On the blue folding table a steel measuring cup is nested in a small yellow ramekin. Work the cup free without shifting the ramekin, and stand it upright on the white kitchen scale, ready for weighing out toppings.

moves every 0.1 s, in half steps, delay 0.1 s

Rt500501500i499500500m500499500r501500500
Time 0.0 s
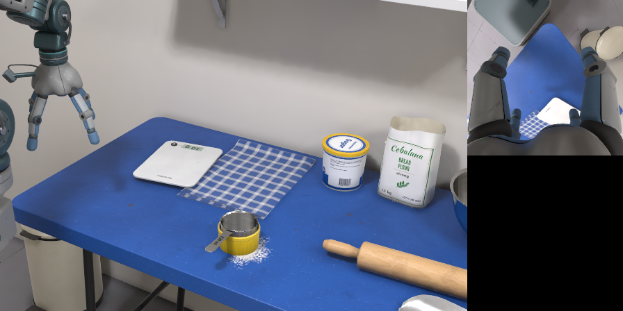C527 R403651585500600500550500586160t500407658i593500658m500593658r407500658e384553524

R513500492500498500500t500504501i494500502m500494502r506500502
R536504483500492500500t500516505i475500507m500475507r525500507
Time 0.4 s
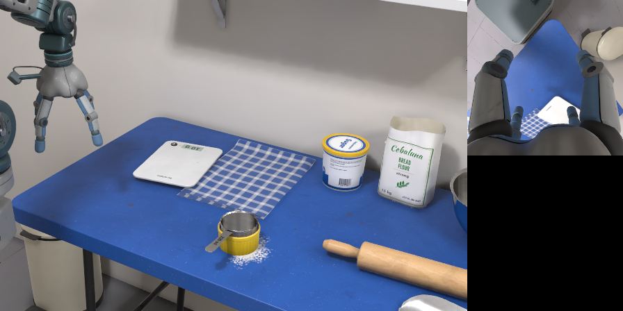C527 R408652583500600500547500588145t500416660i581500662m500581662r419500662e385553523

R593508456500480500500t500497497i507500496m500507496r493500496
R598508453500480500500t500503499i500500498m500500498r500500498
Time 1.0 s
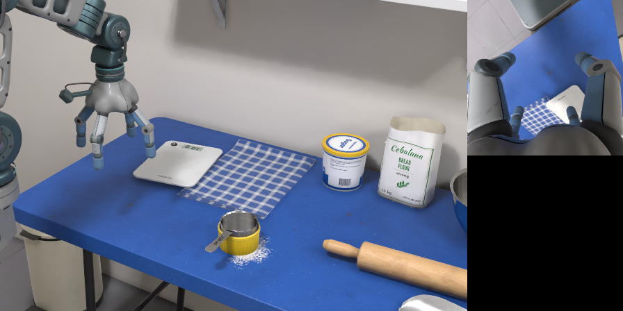C527 R438655569500600500526500597144t500419658i582500658m500582658r418500658e397555520

R600508451500480498500t500505500
R600510451502480498500t500505500i495500500m500495500r505500500
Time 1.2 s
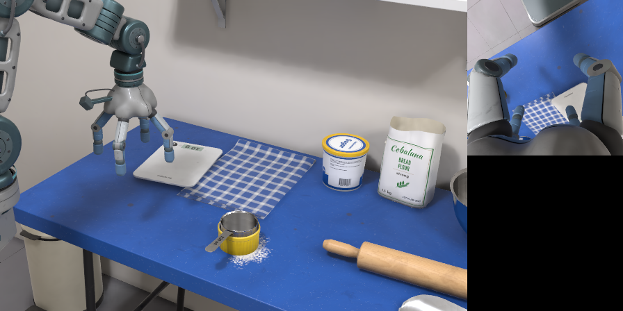C527 R449656564500600500518500598138t500422658i579500658m500579658r421500658e403556519

R598510453502480500500t500505500i491500500m500491500r509500500
R598510453500480500500t500505500i495500500m500495500r505500500
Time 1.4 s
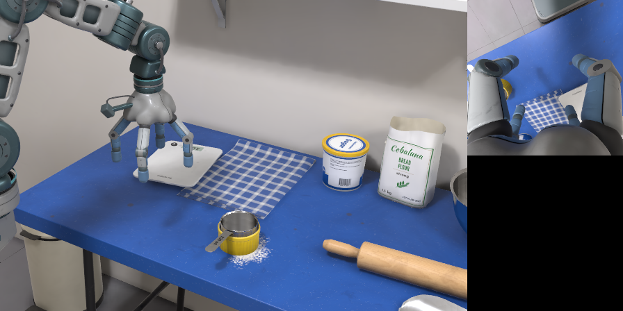C527 R459657559500600500511500599132t500425657i577500658m500577658r423500658e409558518

R600510453500480498500t500505500i491500500m500491500r509500500
R600510453500478498500t500505500i495500500m500495500r505500500
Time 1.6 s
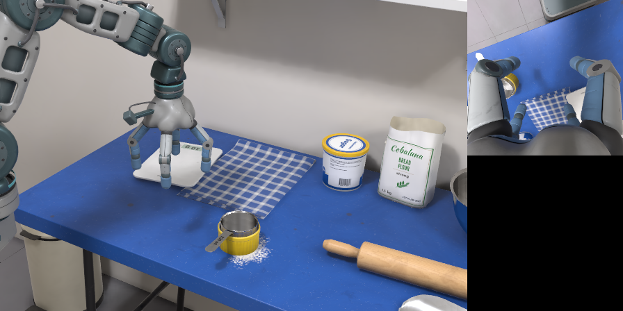C527 R470658554499600500503500600125t500428657i572500658m500572658r428500658e415560517

R600510453500478498500t500505500i491500500m500491500r509500500
R598514453500480498500t500505500i496500500m500496500r504500500
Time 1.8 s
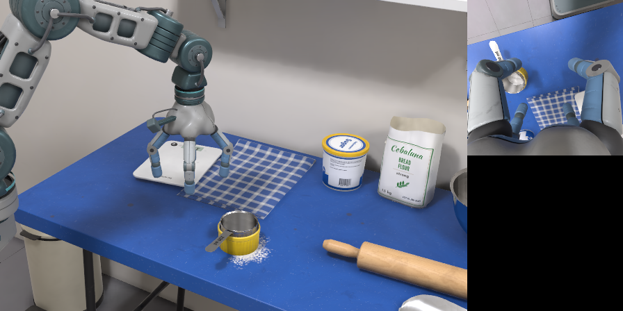C527 R481659549499600500495500600118t500432657i568500658m500568658r432500658e422564516

R593520456500480498500t500505500i496500500m500496500r504500500
R583528460502480498500t500505500i494500500m500494500r506500500
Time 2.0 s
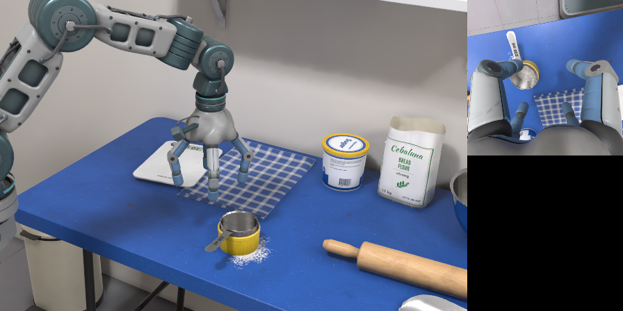C527 R491660544499600500487500599111t500435657i565500658m500565658r435500658e429568515

R562534471502482498500t500516499i476500498m500476498r524500498
R538538482500486498500t500507499i491500499m500491499r509500499
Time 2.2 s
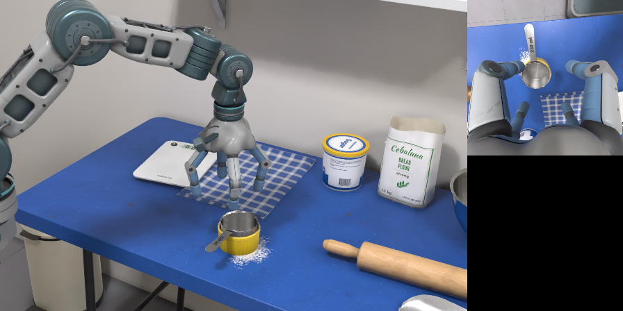C527 R499664540499600500480500598104t500438657i561500658m500561658r439500658e435574514

R515528494500490498500t500496500i505500500m500505500r495500500
R506512499
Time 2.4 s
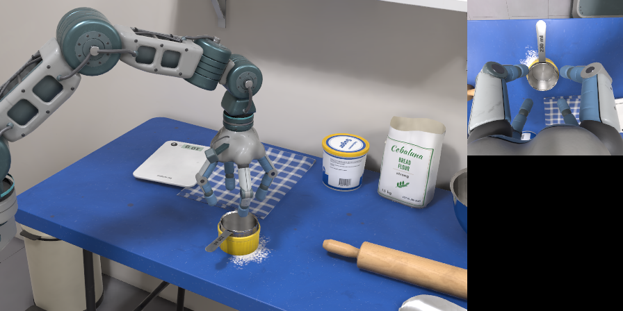C527 R502668538499600500475500597086t500446657i551500657m500551657r449500657e439578514

hold
hold
